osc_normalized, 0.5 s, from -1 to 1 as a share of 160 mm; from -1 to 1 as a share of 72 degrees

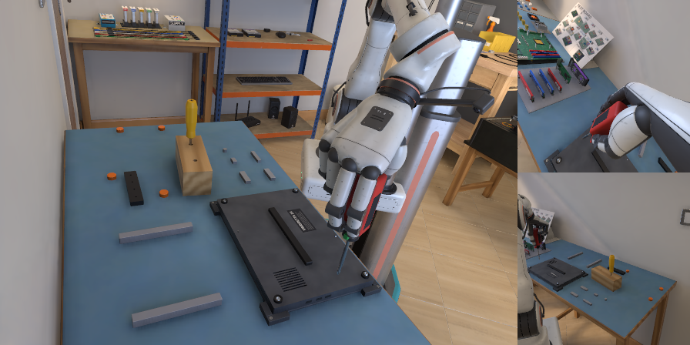R 141 658 990, -2 3 -100, 57 82 1, 35, tips 22 36 176, 33 93 178, 10 92 178, -15 61 79, -31 59 72. Base. Camera 294 1148 1345, 3 -85 -52, -99 -11 13

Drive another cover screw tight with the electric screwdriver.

[-0.366, -0.207, -0.063, 0.001, -0.002, -0.095, 0.70, 0.000, 0.000, 0.000, 0.000, 0.000, 0.000, 0.000, 0.000, 0.000, 0.000, 0.000, 0.000, 0.000, 0.000, 0.000, 0.000, 0.000, 0.000]
